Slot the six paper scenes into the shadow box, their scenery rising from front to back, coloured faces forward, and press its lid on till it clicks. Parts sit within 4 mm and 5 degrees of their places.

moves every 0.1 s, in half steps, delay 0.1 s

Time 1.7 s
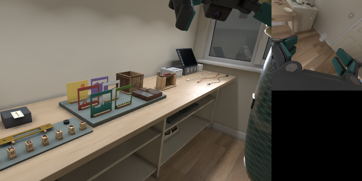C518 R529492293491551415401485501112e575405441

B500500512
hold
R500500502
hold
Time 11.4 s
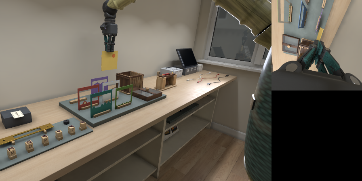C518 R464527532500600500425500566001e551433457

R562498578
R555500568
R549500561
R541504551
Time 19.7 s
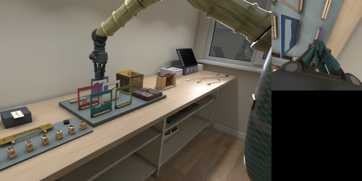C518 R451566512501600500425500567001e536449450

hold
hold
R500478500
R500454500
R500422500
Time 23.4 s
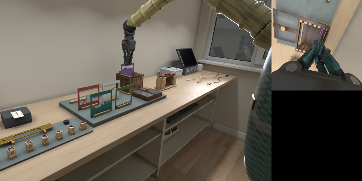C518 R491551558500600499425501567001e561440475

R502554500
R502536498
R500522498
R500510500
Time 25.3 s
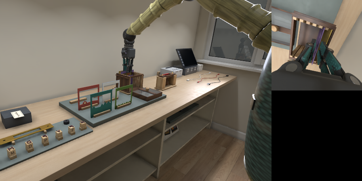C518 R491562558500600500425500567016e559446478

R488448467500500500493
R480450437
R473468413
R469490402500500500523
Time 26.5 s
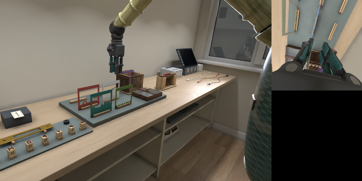C518 R475554508500600501425500567030e551426447

R485512446e486498471
R486516458e488502479
R490520471e490506490
R494520480e491508496
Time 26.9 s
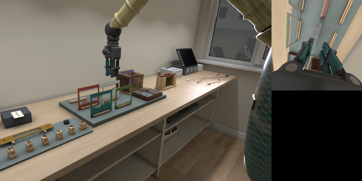C518 R471556497500600500425500567030e548425440

R498518491
R500512498
R500508500
R500504500
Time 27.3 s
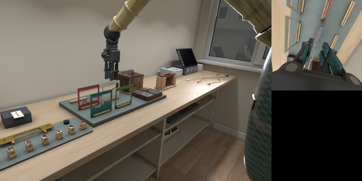C518 R471560495500600500425500567030e546427440

hold
hold
R500512498500500500488
R498524498
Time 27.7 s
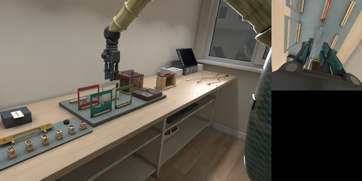C518 R470561495500600500425500567030e546427440

R498530498
R498526498
R500514498
hold
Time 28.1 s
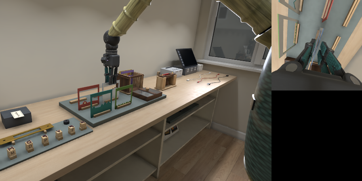C518 R470566495500600500425500567018e544430441

hold
R500498500500500498482
hold
hold
hold
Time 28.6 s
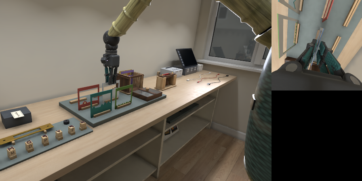C518 R470566495501600500425501567002e543430440

hold
hold
R500478500
R500452500
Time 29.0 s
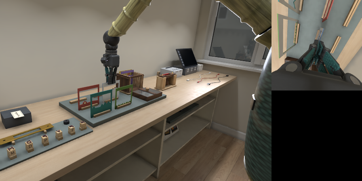C518 R470566495501600500425501567001e543430440

R500420498
R500400498
R501388504e542450486
R505390513500498500500
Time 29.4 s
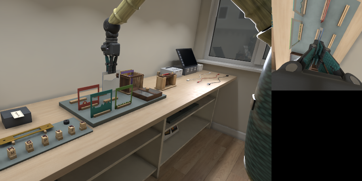C518 R470548495501600500425500566001e548423437

R515408536498492500500
R523432558498480500500
R524462564500448500500
R522484560500418498500
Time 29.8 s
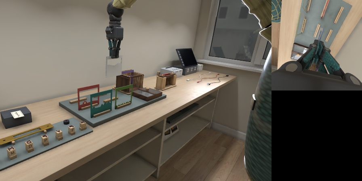C518 R474530504500600500418500557001e558415439

R522496553500402498500
R521500549500398500500
R521500549500398500500e556518587
R521498549500400500500
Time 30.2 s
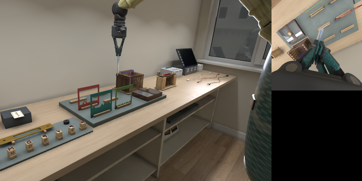C518 R479529515500600500401500487001e568417456

R521500549498400500500
R519502549498398500500
R519500549500398500500
R521500549500398500500
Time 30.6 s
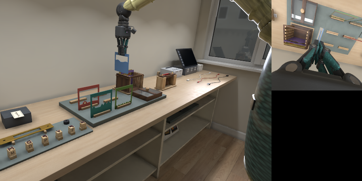C518 R483529526500600500437500422001e580423473

R521500549500398500500e546540566
R521500549500398500500e544544564
R520500551500398500500e539544557
R519500549500400500500e535544550
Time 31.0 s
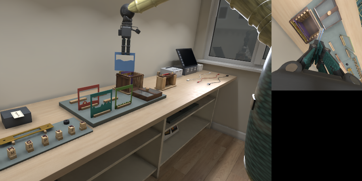C518 R488529537500600500509500400001e590431487

R521502549500402500500
R522502551500410500500
R520508551500440500500
R519510547500472500500
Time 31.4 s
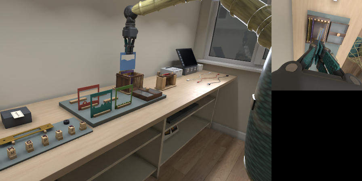C518 R493529549500600500570500428001e597440497

R513516535
R508518522
R504516509
R502514502
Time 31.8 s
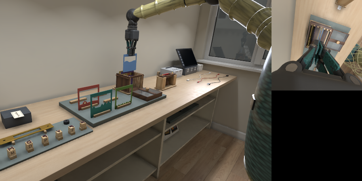C518 R495533556500600499574500433001e598445500

R500510498
R500506498
hold
hold
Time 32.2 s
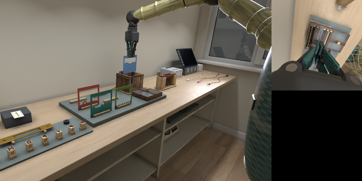C518 R495535556500600500574500433001e598446501

R500498498500498500500
hold
hold
R496506497
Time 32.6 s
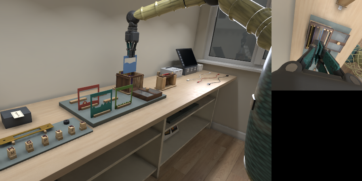C518 R496535556500600500575500434001e598446501

R495514497
R496518497
R498522500
R500538498e498518510
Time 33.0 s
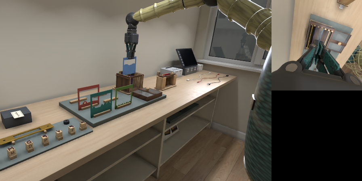C518 R495539556500600500575500434001e597447501

R500556498e497526514
R500572500500498500500
R500576500
R500568498
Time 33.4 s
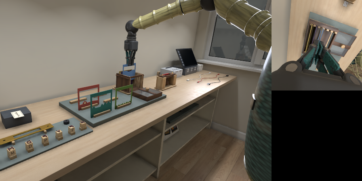C518 R495552556500600499575499434001e595452503

R499552496
R501536496
R498522498
R500510498
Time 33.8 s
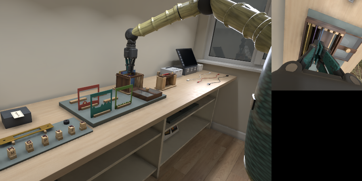C518 R495562556500600499575500434001e593457505

hold
hold
R500500500500500500500
hold
hold
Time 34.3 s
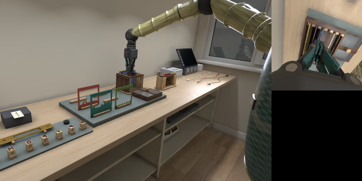C518 R495562556500600499575500434001e593457505

R498500498
R500498498
hold
hold
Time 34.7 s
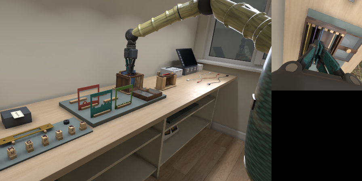C518 R495562556499600499575500434001e593457505

hold
R498498500500500500510
hold
R500500498500500500506
R500500498
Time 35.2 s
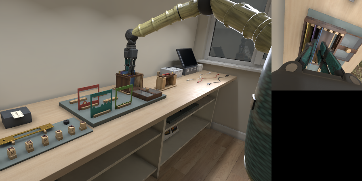C518 R495562556500600499575500434016e593457505

hold
hold
hold
R500488498
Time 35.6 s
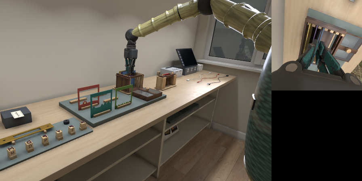C518 R495563556499600499575500434007e593457505

R498472498
R493456476
R485450442
R479462414502500498500
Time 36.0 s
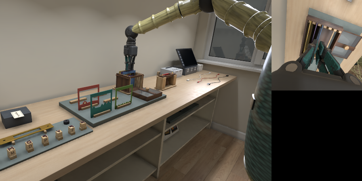C518 R494556553499600499575500434007e594454504

R474482399502500498523e489460473
R471496392
R473502392
R473502392
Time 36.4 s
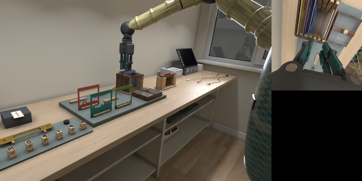C518 R488553531500600501575501434030e592445498

R472502388
R470500388e471476470
R471500392
R473502392
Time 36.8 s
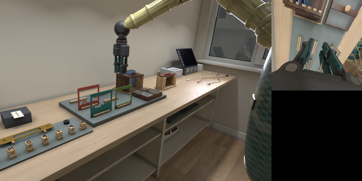C518 R481553507500600501575501434030e586438491

R471502390
R471502390
R473502392e462484457
R472502396498502500500e461488459
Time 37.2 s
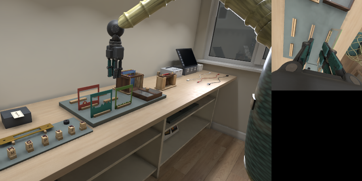C518 R475554484500600501575500434030e577432481

R473500401e462488457
R476502407e464488458
R478504416e467492463
R481508431e470496467
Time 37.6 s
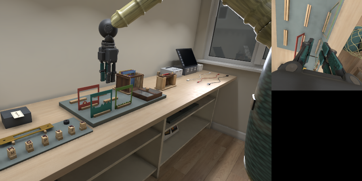C518 R469555463500600500575500433030e569429472

R487514444e473500474
R490518457500500500500e477504481
R492520470
R495520485
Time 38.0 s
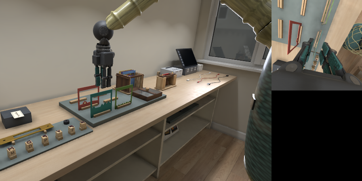C518 R466558452501600501575500433030e562429465

R499516494
R500512498
R500508500
hold
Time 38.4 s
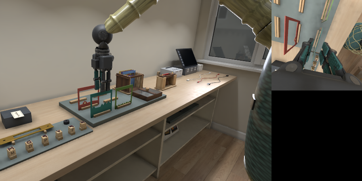C518 R466561451500600500575500433030e560430464

hold
hold
R500510498500500500489
R500520498498500502500
R500522500
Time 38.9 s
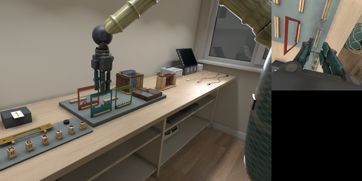C518 R466562451500600500575500433029e559431464

R500518502
R500510500
hold
R500500500
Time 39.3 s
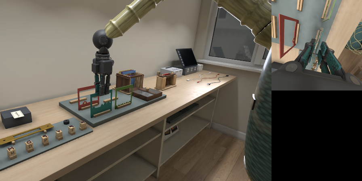C518 R466566451500600499575500433019e558433465

R500500500500498500481
hold
hold
hold
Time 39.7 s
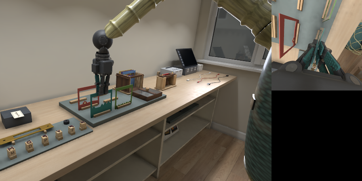C518 R466566451500600499575500434001e558433466

hold
hold
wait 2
R500478500
R500454500
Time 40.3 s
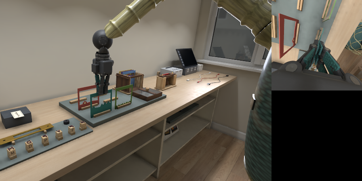C518 R466566451500600499575499434001e558433466

R500422498
R500402498
R501390504e545458499
R503394513e546464503
